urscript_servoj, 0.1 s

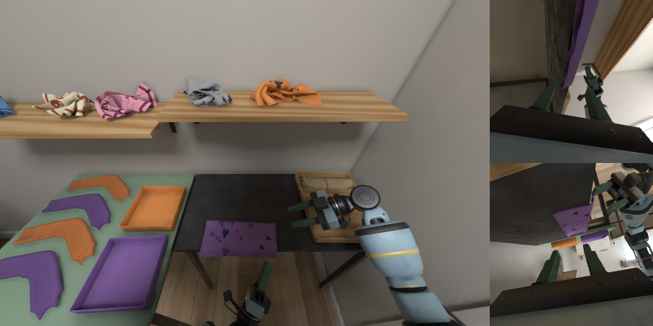R joints 37 23 -6 98 84 -92 113, 459 -163 110, 1 87 -49, -100 2 1, 45. L joints 28 5 -76 61 54 66 39, 348 -76 -21, 83 -45 35, -39 -1 92, 55. Torso joints 447. Base. Head 0 42. Camera 174 0 608, 74 0 -67, 0 -100 0
servoj([0.6461, 0.4010, -0.1080, 1.7040, 1.4739, -1.5976, 1.9672]) # right
rq_move(151) # right
servoj([0.4923, 0.0821, -1.3343, 1.0729, 0.9343, 1.1570, 0.6725]) # left
rq_move(128) # left
set_torso([0.447])
set_base([0.000, 0.000, 0.0000])
set_head([0.0009, 0.7329])

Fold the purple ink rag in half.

servoj([0.5002, 0.0691, -1.3368, 1.0387, 0.9222, 1.1799, 0.6851]) # left
set_base([0.000, 0.000, -0.0002])
